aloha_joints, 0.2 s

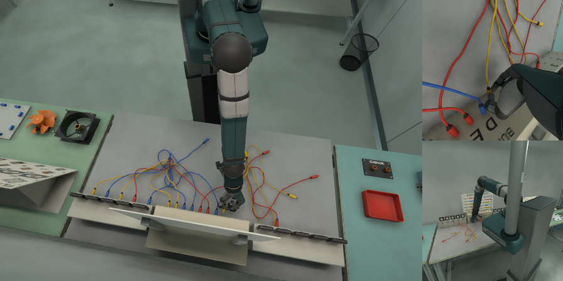R joints 3 70 87 -7 -97, 665 -69 46, 42 -62 -66, 26 78 -57, 0, tips 18 35 106, 19 56 108, 6 45 62. Torso joints 867. Base. Camera 790 -132 943, -44 6 -90, 17 98 -1
[0.056, 1.229, 1.520, -0.122, -1.693, 0.00, 0.018, 0.035, 0.106, 0.019, 0.056, 0.108, 0.006, 0.045, 0.062, 0.867, 0.000, 0.000, 0.000]

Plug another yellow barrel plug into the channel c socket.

[0.052, 1.225, 1.571, -0.245, -1.731, 0.01, 0.019, 0.042, 0.102, 0.020, 0.049, 0.104, 0.006, 0.045, 0.062, 0.867, 0.000, 0.000, 0.000]
